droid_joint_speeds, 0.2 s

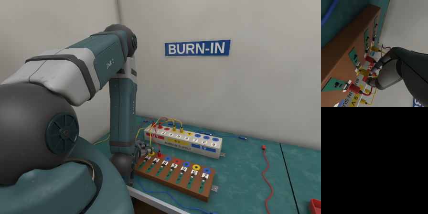R joints -36 68 136 -95 -74, 424 225 66, 90 -7 -43, 7 100 0, 8, tips 15 31 124, 16 64 125, 6 44 74. Torso joints 734. Base. Camera 62 -236 508, 64 66 -39, 70 -71 -6

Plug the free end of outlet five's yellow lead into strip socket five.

[0.00, 0.00, -0.01, 0.01, 0.00, 0.98, 0.000, 0.021, 0.000, 0.001, -0.023, 0.000, 0.000, 0.000, 0.000, 0.000, 0.000, 0.000, 0.00]
